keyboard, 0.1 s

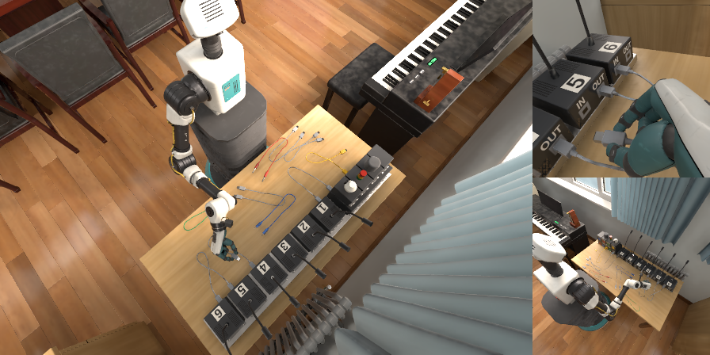R -141 1115 63, 57 71 -41, -59 0 -81, 5, tips 15 32 124, 16 59 126, 7 45 63, -10 43 56, -22 42 51. Base. Camera 1199, 0 94 35, 100 0 0

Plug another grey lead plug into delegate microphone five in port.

> d4 f7 s13 e2 x5
